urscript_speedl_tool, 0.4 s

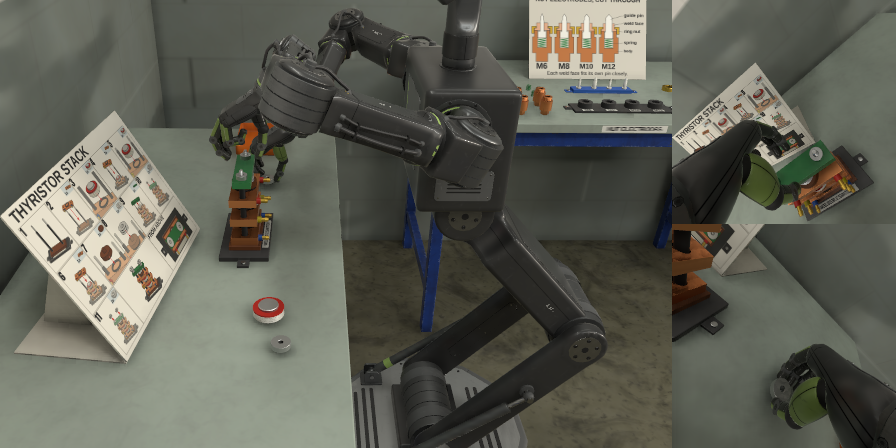R -151 731 1447, -1 100 7, -100 -1 -3, 25, tips 15 28 123, 22 68 125, 3 67 125, -12 63 122, -28 65 109. L -174 555 1206, 0 100 -1, 100 0 -1, 46, tips 15 -16 124, 24 -77 125, 6 -77 125, -10 -40 66, -22 -39 60. Base. Camera 755, 1 51 86, 100 -2 0

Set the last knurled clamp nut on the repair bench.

speedl(in_tool([0.001, 0.000, 0.019, 0.00, 0.00, 0.00]), a=5) # right
rq_move(227) # right
set_thumb([0.000, 0.000, 0.000]) # right
set_index([0.000, 0.000, 0.000]) # right
set_middle([0.000, 0.000, 0.000]) # right
set_ring([0.000, 0.000, 0.000]) # right
set_little([0.000, 0.000, 0.000]) # right
speedl(in_tool([0.002, 0.001, 0.071, 0.00, 0.00, -0.01]), a=5) # left
rq_move(132) # left
set_thumb([0.000, 0.000, 0.000]) # left
set_index([0.000, 0.000, 0.000]) # left
set_middle([0.000, 0.000, 0.000]) # left
set_ring([0.000, 0.000, 0.000]) # left
set_little([0.000, 0.000, 0.000]) # left
set_base([0.000, 0.000, 0.000])
